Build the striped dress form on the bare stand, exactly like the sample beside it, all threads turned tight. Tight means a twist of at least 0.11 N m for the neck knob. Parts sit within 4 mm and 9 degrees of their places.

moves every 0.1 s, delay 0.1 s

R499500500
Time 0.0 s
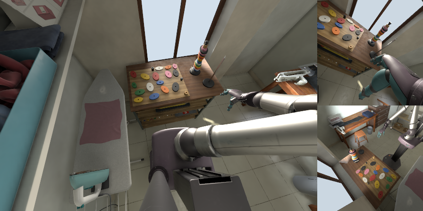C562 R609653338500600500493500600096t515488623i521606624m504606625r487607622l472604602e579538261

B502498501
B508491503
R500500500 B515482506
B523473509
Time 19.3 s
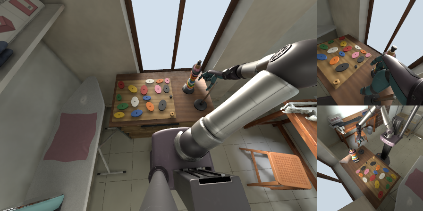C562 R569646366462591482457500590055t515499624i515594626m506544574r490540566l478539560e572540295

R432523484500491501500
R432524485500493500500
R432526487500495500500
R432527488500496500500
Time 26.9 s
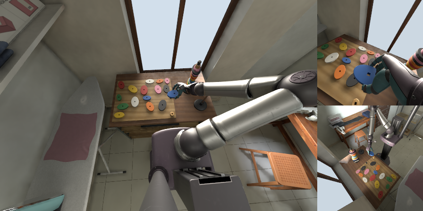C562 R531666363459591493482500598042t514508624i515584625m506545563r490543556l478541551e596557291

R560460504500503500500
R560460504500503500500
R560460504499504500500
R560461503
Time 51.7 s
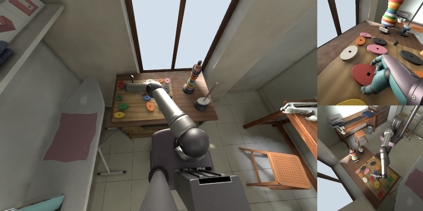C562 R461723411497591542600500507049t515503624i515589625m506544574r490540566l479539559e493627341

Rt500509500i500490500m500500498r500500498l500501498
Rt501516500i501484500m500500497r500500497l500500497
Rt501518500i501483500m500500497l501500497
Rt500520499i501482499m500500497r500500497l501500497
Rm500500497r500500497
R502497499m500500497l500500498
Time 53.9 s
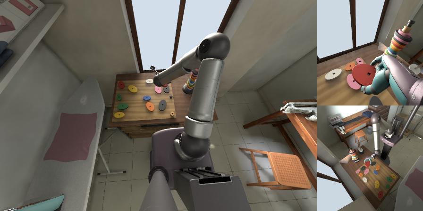C562 R508672397473591533577500563047t514504624i515588625m506545563r490542556l478542551e547556331

R560461481500485500500
R560462481500485500500
R560463481500485500500
R561464482500485500500
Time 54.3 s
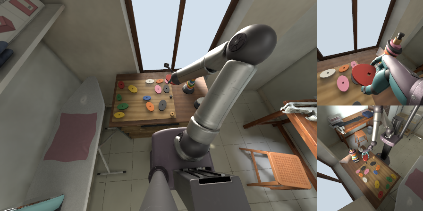C562 R528659391468591528565500576047t514504624i515588625m506545563r490542556l478542551e558542312

R561465481500484500500
R562466481500484500500
R563467480500483500500
R564469480500482500500e531501452
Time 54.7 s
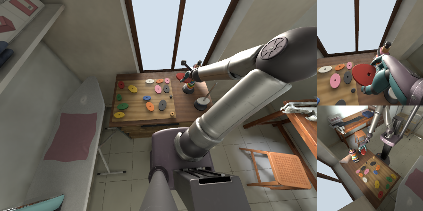C562 R550646385463591521548500587047t514504624i515588625m506545563r490542556l478542551e567535288

R565472480500480500500e532506459
R565475481500478500500e532511468
R564482482500476500500
R562489482500476500500
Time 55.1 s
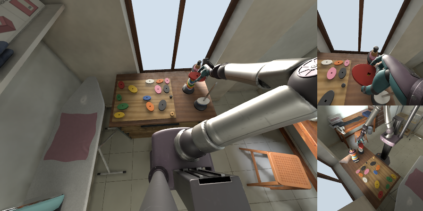C562 R571637379460591511527500596047t514504624i515588625m506545563r490542556l478542551e577538276

R562496482500476500500
R561501481500478501500
R554506483500484501500
R543508486500489500500
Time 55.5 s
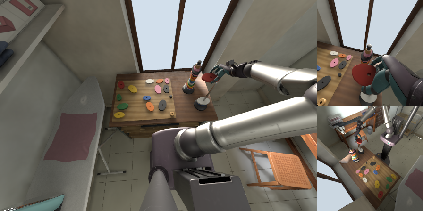C562 R589636374458591502503500600047t514504624i515588625m506545563r490542556l478542551e587544274

R526506491
hold
hold
hold
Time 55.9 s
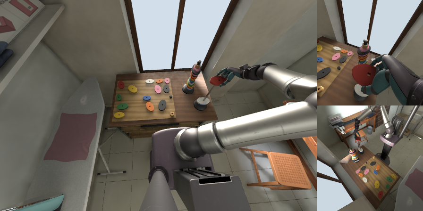C562 R600638370458591497494500600047t514504624i515588625m506545563r490542556l478542551e594550274

hold
hold
R498499499
R496499500
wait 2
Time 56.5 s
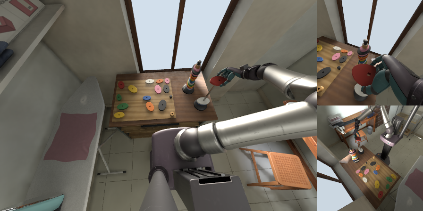C562 R600638370458591497494500600047t514504624i515588625m506545563r490542556l478542551e594550274

hold
hold
R498506499
R498513500
R498520500
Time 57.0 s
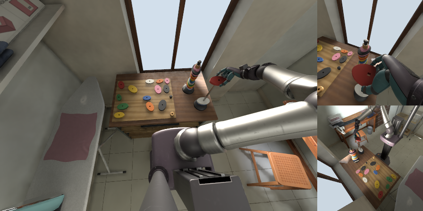C562 R599638370458591497494500600047t514504624i515588625m506545563r490542556l478542551e594550274

R498525499
R499534499
R499545499
R499557499
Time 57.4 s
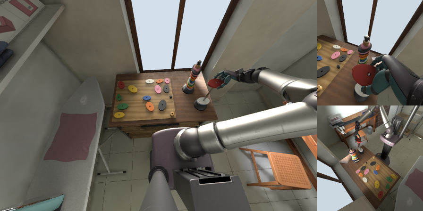C562 R599646370458591497494500600047t514504624i515588625m506545563r490542556l478542551e597554275

R499566499
R499570499
R499572499
R499572499
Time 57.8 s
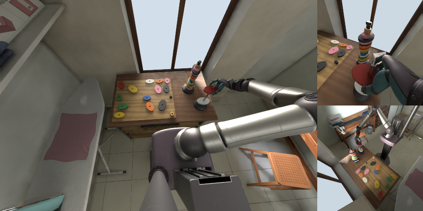C562 R599667370458591497494500600047t514504624i515588625m506545563r490542556l478542551e606566279

R499571499
R499564499
R499554499
R499540498
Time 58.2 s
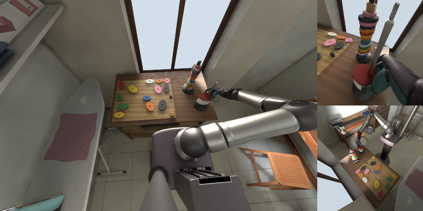C562 R599693370458591497493500600047t514504624i515588625m506545563r490542556l478542551e615587283

R498528499
R499516499
hold
hold
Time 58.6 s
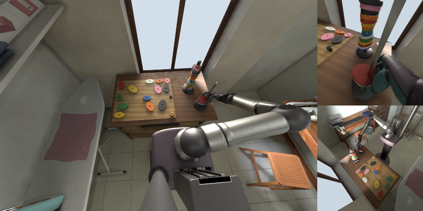C562 R599702370458591497494500600047t514504624i515588625m506545563r490542556l478542551e617593284

Rt502519499r500501499
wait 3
Rt501514500i501486500
R500497499t500505500i500495500
R502485500t500499500i500501500
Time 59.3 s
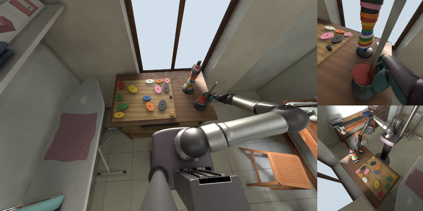C562 R599703370458591497494500600047t515504624i515588625m506545563r490543555l478542550e617593284

R505470501500501500500t500497500i500503500
R507451502500502500500t500495500i500505500
R507437502500503500500t500493500i500508500m500499505r500498504l500498504
R506429503500503500500t500495500i500506500m500498507r500499503l500499503
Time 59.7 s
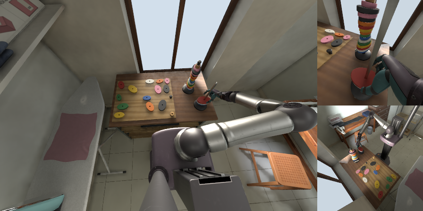C562 R601693371458591498495500600054t515500624i515593625m506545563r490543556l478542551e615587283

R505427503500503500500t500498500m500498508r500498507l501498506
R503427504500503500500m500500506r500499504l501499503
R500427505500504500500i500499500m500501504l500500502
R492428506500505500500r500500502l500500502
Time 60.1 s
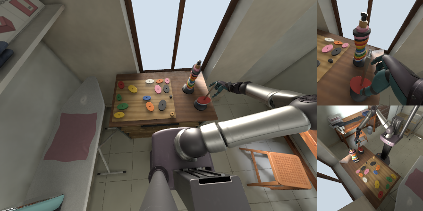C562 R603669372458591500499500600059t515496624i515597625m506543572r490540562l479539556e608570280

R483431507500506500500l501499503
R467438509500507501500m500500501r500500502l501499503
R454448510500508501500r500500502
R442462511500508500500r500500502
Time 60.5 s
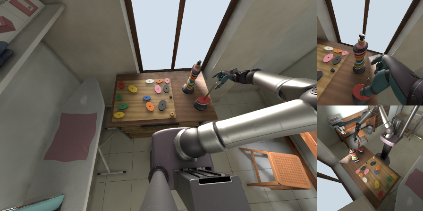C562 R597647375458591503506500600059t515496624i515596625m506544574r490540564l479539559e597553278

R434475512500508500500
R430487512500508500500
R428495512500509500500
R428502512500509500500
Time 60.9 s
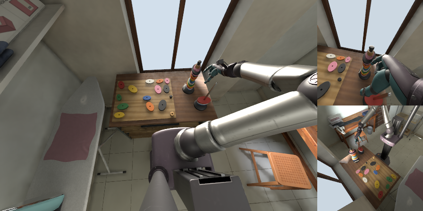C562 R576638380459591506516500599059t515496624i515596625m506544574r490540566l479539559e583542278

R428506512500508500500
R429511513500508500500
R429514513500508500500
R430518514500508500500
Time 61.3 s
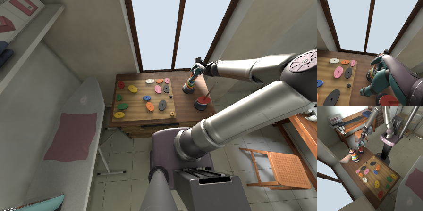C562 R552641384460591510525500597059t515496624i515596625m506544574r490540566l479539560e573537284

R431520514500508500500
R432523514501508500500
R433524514501508500500
R433527514501508500500e459511546
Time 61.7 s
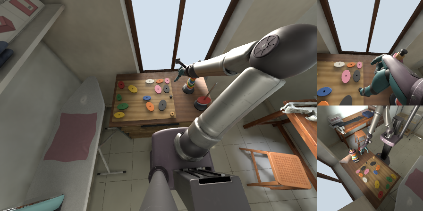C562 R527649390461591515535500594059t515496624i515596625m506544574r490540566l479539560e557536301

R434528514500508500500e460516546
R435530514500508500500e461521547
R436531514500508500500e461525546
R436532514500507500500e461529546
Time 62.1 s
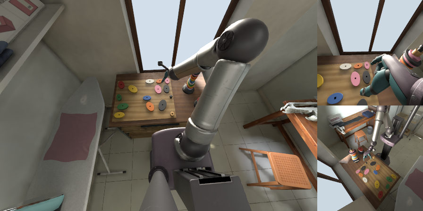C562 R505659396462591518544500590059t515496624i515596625m506544574r490540566l479539560e545542316

R436534514500507500500e460533544
R437535514500507500500e459537541
R438535514500507500500e457541538
R439536513500507500500e456544534
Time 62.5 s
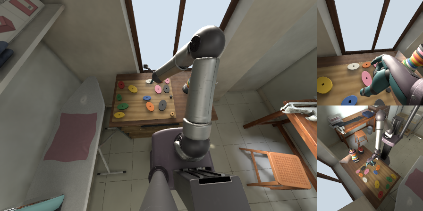C562 R484670401463591521551501586059t515496624i515596625m506544574r490540566l479539560e531554330

R440537513501507500500e455547531
R441539513501507500500
R442539513501507500500
R443541513500507500500
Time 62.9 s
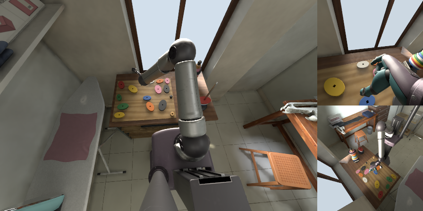C562 R464683406466591524558500582059t515496624i515596625m506544574r490540566l479539560e516570339

R444542513500507500500
R445544513500507500500
R446546512501506500500
R449548511501506500500
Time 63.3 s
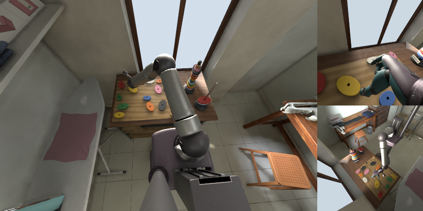C562 R446698411468591526564500577059t515496624i515596625m506544574r490540566l479539560e501590343

R454549510501505501500
R465545508501504501500
R478538505
R489524503
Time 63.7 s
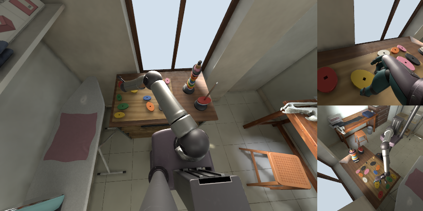C562 R433712413469591528567500574059t515496624i515596625m506544574r490540566l479539560e492607341

hold
R499502500500500500500
hold
hold
